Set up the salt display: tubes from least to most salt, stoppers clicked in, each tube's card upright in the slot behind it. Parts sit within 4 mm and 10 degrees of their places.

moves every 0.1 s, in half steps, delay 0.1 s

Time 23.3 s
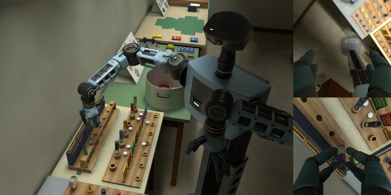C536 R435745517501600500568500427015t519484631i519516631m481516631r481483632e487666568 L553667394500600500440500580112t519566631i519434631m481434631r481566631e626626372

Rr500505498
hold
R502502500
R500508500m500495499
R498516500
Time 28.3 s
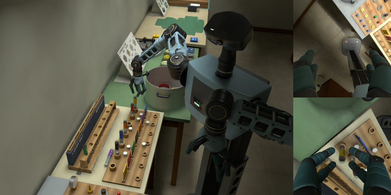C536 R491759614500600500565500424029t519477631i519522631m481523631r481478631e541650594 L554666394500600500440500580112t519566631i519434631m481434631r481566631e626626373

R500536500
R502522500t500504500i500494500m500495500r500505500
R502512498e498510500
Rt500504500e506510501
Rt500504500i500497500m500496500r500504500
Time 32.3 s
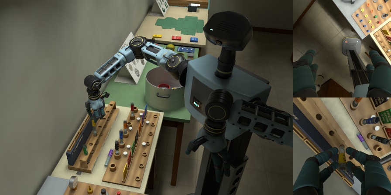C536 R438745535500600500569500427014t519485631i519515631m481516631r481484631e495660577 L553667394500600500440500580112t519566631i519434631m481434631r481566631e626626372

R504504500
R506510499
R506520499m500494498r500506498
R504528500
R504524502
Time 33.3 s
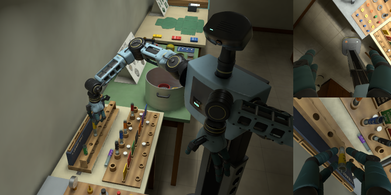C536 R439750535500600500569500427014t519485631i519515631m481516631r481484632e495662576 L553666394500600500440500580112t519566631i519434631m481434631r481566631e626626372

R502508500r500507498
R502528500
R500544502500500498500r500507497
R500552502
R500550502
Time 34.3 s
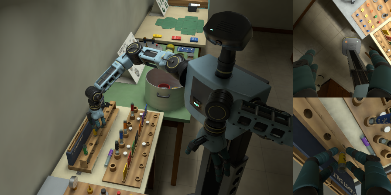C536 R439762535501600500569499427017t519483631i519516631m481516631r481484631e492667573 L553666394500600500440500580112t519566631i519434631m481434631r481566631e626626373

R502484500m500503498r500497498
R502466500m500503499r500497499
R510438499m500504501r500496501
R524412499m500504502
R552414500502502500500r500497502
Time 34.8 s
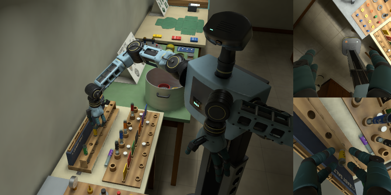C536 R440753535501600500569499427028t519478631i519522631m481521630r481479630e494663576 L553667394500600500440500580112t519566631i519434631m481434631r481566631e626626372

R586440499500504500500
R614474498500504500500
R630500496500506498500e550456537
R634518496500506498500
R630530494
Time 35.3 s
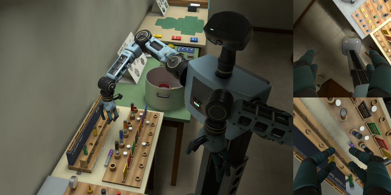C536 R461747534500600500566501425028t519478631i519522631m481523631r481477631e504653584 L554666394500600500440500580112t519566631i519434631m481434631r481566631e626626372

R608542496498504498500
R572550496
R538546498
hold
R504512502
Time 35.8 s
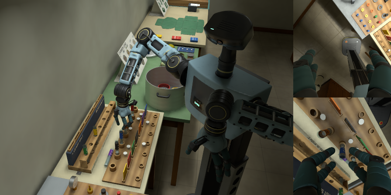C536 R475756533500600500565500424028t519478631i519522631m481523631r481477631e505651584 L554667394500600500440500580112t519566631i519434631m481434631r481566631e626626372

R502502502
hold
hold
R502516500
R502534500502500502500
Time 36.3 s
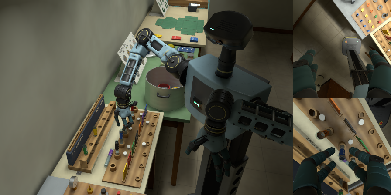C536 R475756533500600500565499424028t519478631i519522631m481523631r481477631e505652584 L554666394500600500440500580112t519566631i519434631m481434631r481566631e626626372

R502546500
R502548502
R502536500500500500500
R502522500t500505500i500495500m500495500r500505500
R504512502
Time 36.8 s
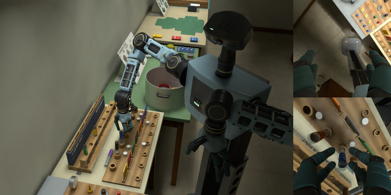C536 R475765533500600500565500424028t519478631i519522631m481523631r481477631e501657582 L553667394500600500440500580112t519566631i519434631m481434631r481566631e626626372

Rt500505500r500505500
R502502500t500501500i500499500m500499500r500502500
R500496500t500504499i500494498m500494498r500507498
R500480500t500502500i500498500m500497500r500502500
R502460500t500503499i500496499m500496499r500505499
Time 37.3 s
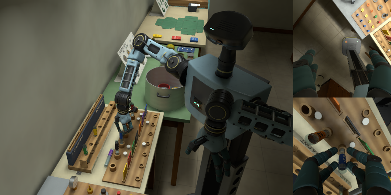C536 R475766533500600500565500424016t519484631i519516630m481517630r481484631e500657581 L553667394500600500440500580112t519566631i519434631m481434631r481566631e626626372

R502438500t500505498i500493498m500492497r500509497
R498422504t500499500i500500501m500499500r500501500
R481410514t500498501i500502501
R458406525500498500500m500499501
R432418540500496500500
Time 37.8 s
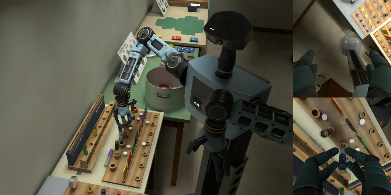C536 R472750535500600500565500424013t519485631i519514631m481517631r481483631e507649585 L554667394500600500440500580112t519566631i519434631m481434631r481566631e626626372

R411438552m500497500
R396456562500496500500r500502499
R392466564500494500500m500497499
R394478562m500497499r500503499
R402492557500496502500
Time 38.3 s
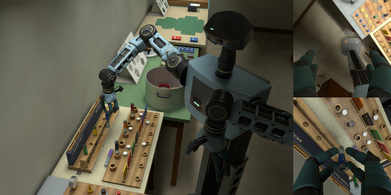C536 R451740547501600500568500427014t519484631i519515631m481516632r481483631e507649585 L553667394500600500440500580112t519566631i519434631m481434631r481566631e626626372

R430514542m500497499
R462532524
R487532511m500496499r500504499
hold
hold
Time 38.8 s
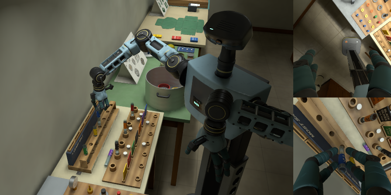C536 R442745553500600500568500427014t519484631i519515631m481516632r481483631e503653583 L553666394500600500440500580112t519566631i519434631m481434631r481566631e626626372

hold
Rr500504499
Rm500496498
Rr500505499
hold
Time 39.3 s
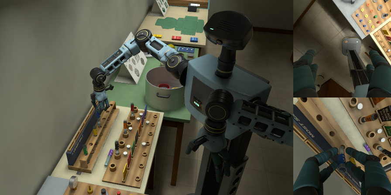C536 R442745553500600500568500427014t519484631i519515631m481516631r481483631e503653583 L553666394500600500440500580112t519566631i519434631m481434631r481566631e626626372

hold
hold
hold
hold
R502502498m500495499r500505498
R502508498
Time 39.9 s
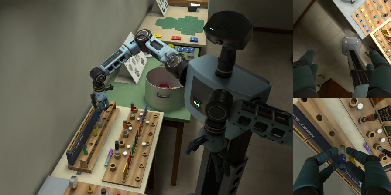C536 R442745553500600500568500427014t519484631i519515631m481516631r481484632e502653583 L553666394500600500440500580112t519566631i519434631m481434631r481566631e626626372

R502520498
R502528498r500505498
R504524500
R504516500m500494498
hold
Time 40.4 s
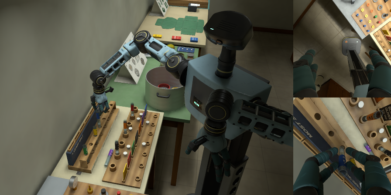C536 R442749552500600500568500427014t519484631i519515631m481516631r481485631e501655582 L554666394500600500440500580112t519566631i519434631m481434631r481566631e626626372

Rr500504499
hold
hold
R502492502
R502480502
R502472502r500504499
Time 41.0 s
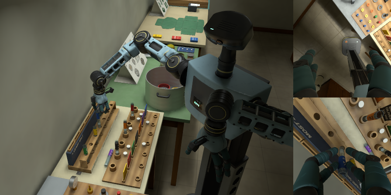C536 R442748552500600500568500427014t519484631i519515631m481516631r481484631e501654582 L553667394500600500440500580112t519566631i519434631m481434631r481566631e626626372

R504470500r500504499
R504476500
Re504504504
Rr500505499
hold
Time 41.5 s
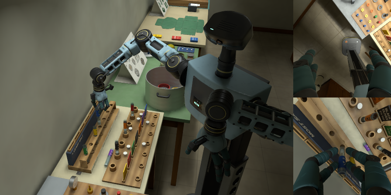C536 R442744552500600500568500427014t519484631i519515631m481515631r481484631e503654583 L554667394500600500440500580112t519566631i519434631m481434631r481566631e626626372

hold
hold
hold
R506510501498500504500
R510518503495500509500
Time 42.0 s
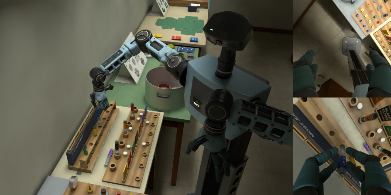C536 R442744552500600500568500427014t519484631i519515631m481515631r481484631e503654583 L553666394500600500440500580112t519566631i519434631m481434631r481566631e626626373

R511522505
R508520503
R504524502
R502530500
R502524500
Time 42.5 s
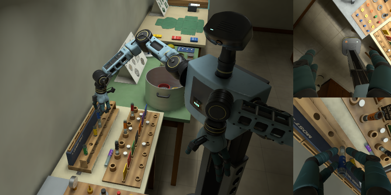C536 R443750553496600498568501427014t519484631i519515631m481515631r481484631e503654583 L554666394500600500440500580112t519566631i519434631m481434631r481566631e626626373

Rr500505498
hold
R504498500500500502500
R504498500
hold
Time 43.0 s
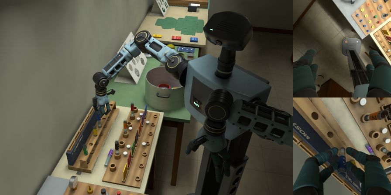C536 R443752553496600498568501427014t519484631i519515631m481515631r481484631e502655582 L553666394500600500440500580112t519566631i519434631m481434631r481566631e626626373

hold
R502518500m500495499
R502536500498500500500
R502550502r500505498
R504554502
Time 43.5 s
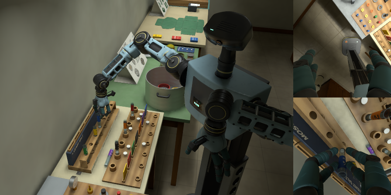C536 R443756553496600498568501427014t519484631i519515631m481516631r481484631e501656582 L553666394500600500440500580112t519566631i519434631m481434631r481566631e626626373

R504546502
R504536500
R504520500
Rt500494500i500506500m500501498r500499498
Rt500493500i500507500m500503499r500497499
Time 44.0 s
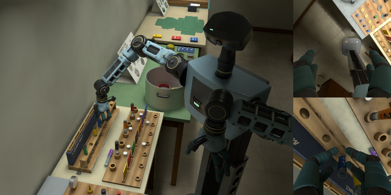C536 R443764553496600497568501427016t519483631i519516631m481516631r481484631e498660580 L553666394500600500440500580112t519566631i519434631m481434631r481566631e626626373

R502494500m500504499r500496499
R502476500m500505500r500495500
R502452498r500496501
R506420497m500503501r500497501
R509398491
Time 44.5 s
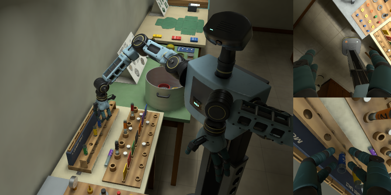C536 R443758553496600497568501427028t519478631i519522631m481521631r481479631e500657581 L553667394500600500440500580112t519566631i519434631m481434631r481566631e626626373

R518412482498508500500
R525442473498520498500t500505500i500496500m500495500r500504500
R527478471500532498500
R523500473500540496500t500505500i500496500m500495500r500504500
R521516476500544496500t500505500i500496500m500495500r500504500
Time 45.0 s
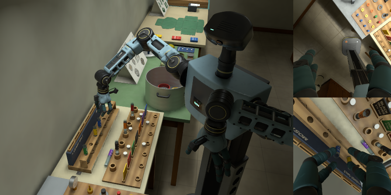C536 R447747548496600498557501418020t519482631i519519631m481518631r481481631e505651584 L554666394500600500440500580112t519566631i519434631m481434631r481566631e626626373

R521528476500546496500t500505500i500496500m500495500r500504500
R525538473500546498500t500505500i500496500m500495500r500504500
R529546469500546498500t500505500i500496500m500495500r500504500
R531550467500544498500t500505500i500496500m500495500r500504500
R532552464500544496500t500505500i500496500m500495500r500504500
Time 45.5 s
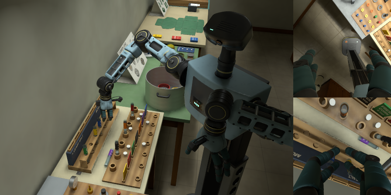C536 R451754543497600499529500404009t519489631i519514631m481512631r481486631e502654582 L553666394500600500440500580112t519566631i519434631m481434631r481566631e626626373

R532554464500546496500t500505500i500496500m500495500r500504500
R531554467500546496500t500505500i500496500m500495500r500504500
R527548471500546498500i500496500m500496500r500504500
R523546475500544498500i500501500r500504500
R522556478500536498500i500501500r500504500
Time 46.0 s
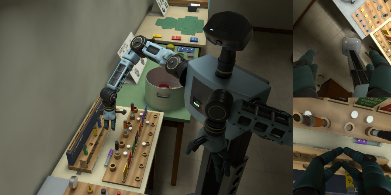C536 R457766536500600500493500400000t519495631i519509631m481506631r481491631e497661579 L553666394500600500440500580112t519566631i519434631m481434631r481566631e626626373

R522570478500526498500t500503499i500497499m500496498r500503499
R516574482500514500500t500506498i500491497m500491496r500507497
R511566491t500508496i500486494m500486493r500512494
R506544497t500506497i500490496m500490495r500509496
Rt500502499i500495498m500494498r500504498
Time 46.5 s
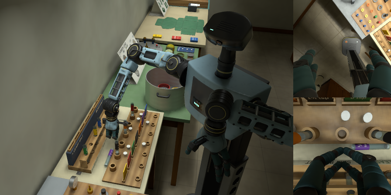C536 R460779532501600500482500402000t519497631i519509631m481504631r481493631e494669575 L553667394500600500440500580112t519566631i519434631m481434631r481566631e626626372

Rm500495498
Rr500503498
Rr500504498
Rt500502498i500496498m500496497
R502506500r500504498
R502520500m500496498
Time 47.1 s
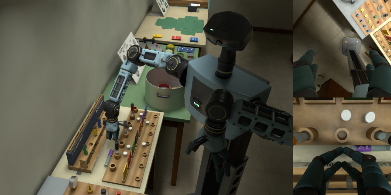C536 R460781532500600500482500402000t519496631i519509631m481505631r481492631e493670574 L553667394500600500440500580112t519566631i519434631m481434631r481566631e626626373

R502532500t500502499
R502538500e488524479
R504534500
R512522499
R518510496
